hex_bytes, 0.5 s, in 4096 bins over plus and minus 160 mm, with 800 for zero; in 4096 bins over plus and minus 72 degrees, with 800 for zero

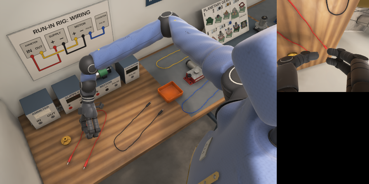R -276 1031 541, -7 82 -57, 61 -42 -68, 21, tips 0 -23 159, 15 21 160, -15 21 160. Base. Camera 1142, -2 79 62, 100 3 0

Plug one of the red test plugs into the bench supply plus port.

5BD8B29738278B96C0DC6800800800800800800800800800800800800
